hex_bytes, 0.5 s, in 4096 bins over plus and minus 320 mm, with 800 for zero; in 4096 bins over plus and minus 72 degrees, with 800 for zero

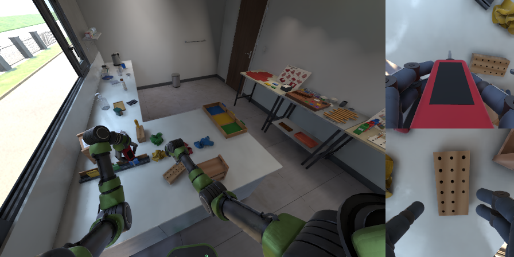R -138 812 532, 5 100 5, 78 0 -63, 67, tips 0 -42 145, 12 42 146, -12 42 146. L -364 623 428, -1 100 -1, 63 1 78, 35, tips 0 27 144, 12 -26 146, -12 -24 146. Base. Head -6 43. Camera 1826, 0 69 73, 100 0 0

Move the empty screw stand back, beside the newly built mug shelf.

7DA80F8207F97CF81C770800800800800800800800800800800800800800800800D6B800800800800800800800800800800800800800800
